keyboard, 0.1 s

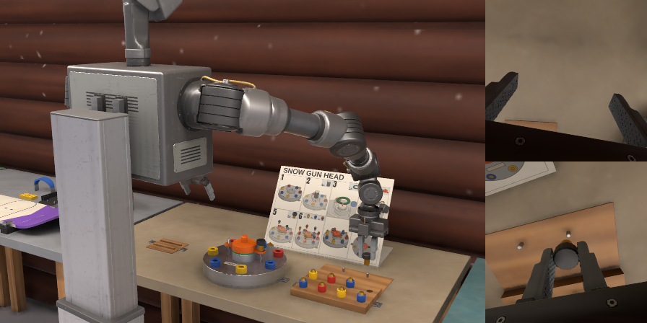R 385 711 1699, 1 100 0, 84 0 -54, 27. L -161 615 2051, 29 88 37, 79 0 -62, 110. Base. Camera 788, 0 23 97, 100 1 0

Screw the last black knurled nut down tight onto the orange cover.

R> a14 r16 w3 q8 x9
